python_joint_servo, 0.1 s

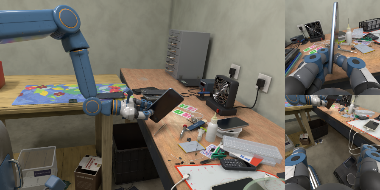R joints 79 73 44 140 -28 -16 -2, 367 -99 67, 57 70 -42, 78 -62 3, 115, tips 0 -72 116, 15 70 117, -15 70 117. L joints 38 63 7 105 -36 -71 62, 595 310 81, 99 -4 -10, -5 -99 -15, 0, tips 0 12 114, 15 -11 120, -16 -8 118. Torso joints 127. Camera 392 -388 417, 23 91 -35, 97 -21 7
right.servo_j([1.382, 1.272, 0.771, 2.436, -0.492, -0.285, -0.043])
right.gripper.move(0.115)
right.move_thumb(0.000, -0.072, 0.116)
right.move_index(0.015, 0.070, 0.117)
right.move_middle(-0.015, 0.070, 0.117)
left.servo_j([0.662, 1.105, 0.129, 1.840, -0.623, -1.238, 1.086])
left.gripper.move(0.000)
left.move_thumb(0.000, 0.012, 0.114)
left.move_index(0.015, -0.011, 0.120)
left.move_middle(-0.016, -0.008, 0.118)
torso.move(0.127)

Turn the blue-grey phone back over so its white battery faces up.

left.servo_j([0.621, 1.101, 0.040, 1.809, -0.573, -1.291, 0.841])
left.move_thumb(0.000, -0.005, 0.100)
left.move_index(0.016, 0.012, 0.104)
left.move_middle(-0.014, 0.008, 0.107)
